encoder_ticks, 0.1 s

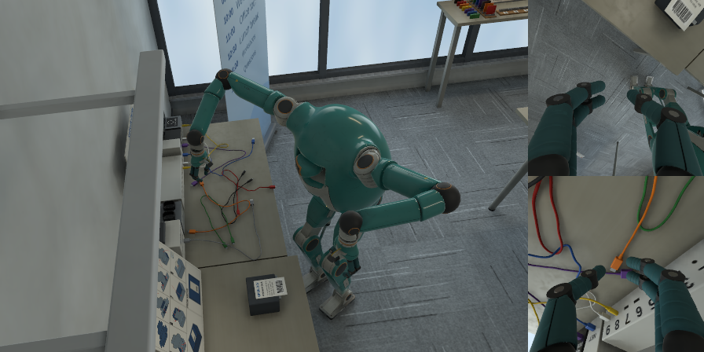R joints 86 100 -89 110 92 -64 16, 403 -452 820, -3 -5 -100, 97 24 -4, 29, tips 0 -23 146, 12 22 147, -12 22 147. L joints 84 115 -61 122 -69 82 -60, 361 405 986, 1 -5 -100, 1 -100 5, 30, tips 0 24 145, 12 -23 146, -12 -23 146. Torso joints 431. Base. Camera 1098 1029 2312, -42 -59 -69, -79 61 -5
3027,3181,1031,3297,3096,1314,2226,29,0,-23,146,12,22,147,-12,22,147,3000,3355,1359,3433,1268,2980,1368,30,0,24,145,12,-23,146,-12,-23,146,431,0,0,2048

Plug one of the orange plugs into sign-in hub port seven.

3018,3172,1041,3267,3114,1302,2426,29,0,-23,146,12,23,146,-12,23,147,3000,3355,1359,3433,1268,2980,1368,30,0,24,145,12,-23,146,-12,-24,146,431,0,0,2048
